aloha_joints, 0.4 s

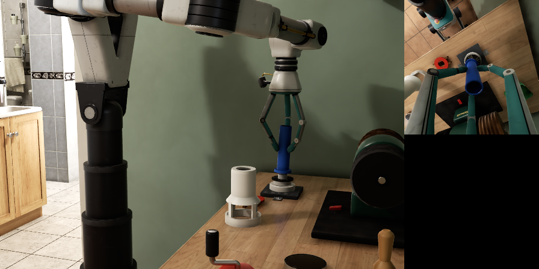R joints 82 7 -94 79 -97 84 -141, 479 125 130, 0 -1 -100, 84 55 0, 26, tips 0 -17 199, 18 11 199, -18 10 199. Torso joints 495. Camera 770 -1193 384, -37 92 -16, 93 37 0
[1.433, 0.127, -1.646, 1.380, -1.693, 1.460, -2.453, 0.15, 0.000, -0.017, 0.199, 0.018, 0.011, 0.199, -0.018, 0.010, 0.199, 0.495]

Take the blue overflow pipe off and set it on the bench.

[1.423, 0.335, -1.656, 1.448, -1.699, 1.425, -2.547, 0.07, 0.000, -0.004, 0.194, -0.001, -0.001, 0.192, 0.000, 0.000, 0.192, 0.495]
